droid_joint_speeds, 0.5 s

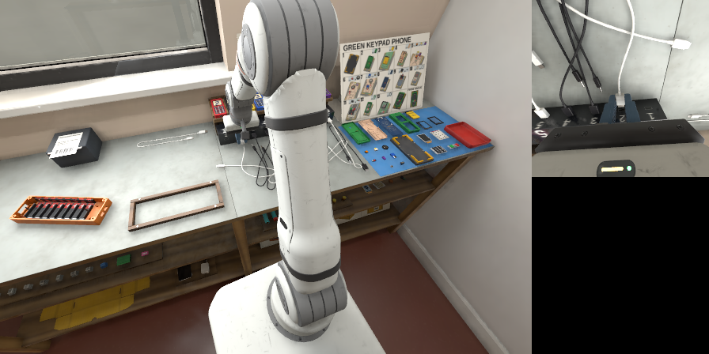R joints 4 22 110 -1 33 2, 603 -42 39, 26 -3 -96, 11 99 0, 15. Torso joints 325. Base. Camera -5 120 572, 59 -25 -77, -39 -92 0

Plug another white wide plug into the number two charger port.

[0.00, 0.03, -0.05, 0.00, 0.02, 0.00, 1.00, 0.000, 0.000, 0.000, 0.000]
